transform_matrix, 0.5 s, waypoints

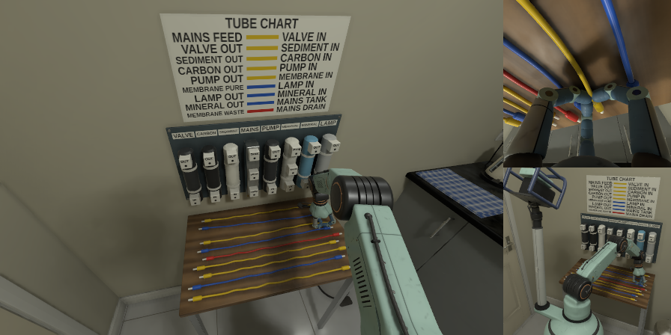R 564 -208 801, -14 -20 -97, 51 -85 10, 1, tips 0 -1 130, 10 10 130, -9 5 130. Base. Head -8 36. Camera 59 198 1547, 80 -11 -59, -14 -99 0
matrix: 0.847 0.512 -0.142 0.564 0.482 -0.853 -0.200 -0.208 -0.223 0.101 -0.969 0.801; gripper: 0.001; thumb: 0.000 -0.001 0.130; index: 0.010 0.010 0.130; middle: -0.009 0.005 0.130
base: 0.000 0.000 0.000
head: -0.142 0.628

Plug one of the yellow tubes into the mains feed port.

matrix: 0.847 0.512 -0.142 0.564 0.482 -0.853 -0.200 -0.208 -0.223 0.102 -0.969 0.803; gripper: 0.006; thumb: 0.000 0.014 0.118; index: -0.009 -0.005 0.114; middle: 0.008 -0.005 0.115
head: -0.140 0.629
